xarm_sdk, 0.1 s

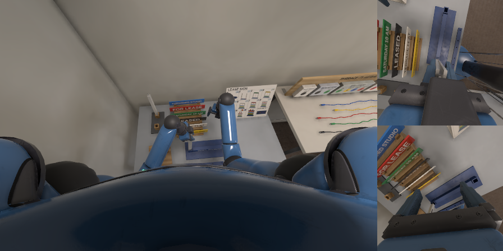R 502 -198 313, 14 2 -99, -35 -93 -7, 94. L 355 -28 337, 3 -42 -91, -100 -7 0, 24. Base. Camera 91 -2 1049, 43 -1 -90, -3 -100 0
right.set_servo_cartesian([502.2, -198.2, 313.2, -176.2, -7.2, -21.1])
right.set_gripper_position(850)
left.set_servo_cartesian([354.8, -28.4, 336.6, 179.9, -24.8, -86.0])
left.set_gripper_position(218)
base.move(0.0, 0.0, 0.0)

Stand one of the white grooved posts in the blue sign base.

right.set_servo_cartesian([502.3, -197.9, 313.1, -176.2, -7.2, -21.1])
left.set_servo_cartesian([353.5, -30.7, 333.7, 179.7, -24.9, -86.3])
left.set_gripper_position(0)
